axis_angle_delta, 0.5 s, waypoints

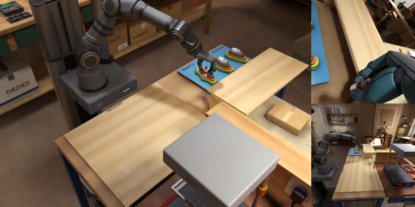R 503 304 150, 0 0 -100, 80 60 0, 10, tips 13 27 104, 18 49 105, 4 51 105. Base. Camera 1122 -500 916, -55 47 -69, 66 75 -2

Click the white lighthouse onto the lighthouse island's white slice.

position: -5.9 14.0 0.0; rotation: 0.01 0.00 1.00 22.0; gripper: 0.0; thumb: 0.1 1.1 -0.3; index: 0.0 -0.5 -0.2; middle: 0.0 -0.5 -0.2
